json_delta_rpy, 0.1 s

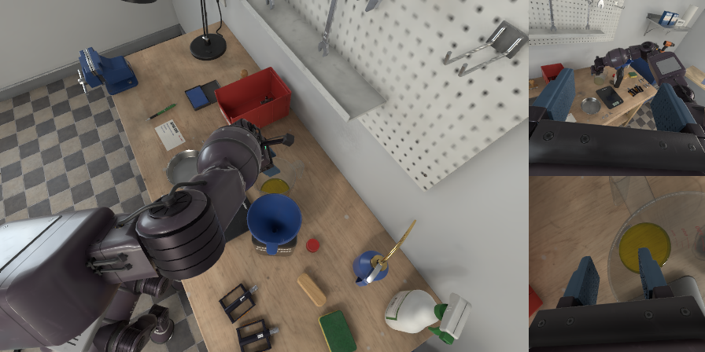R 550 -612 121, 14 -42 -90, -89 -46 7, 50. L 445 83 670, 8 -99 -7, -99 -9 10, 94. Camera 188 -722 814, 41 15 -90, 28 -96 -4

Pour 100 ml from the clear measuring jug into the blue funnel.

{"right": {"grip": 0.11}}
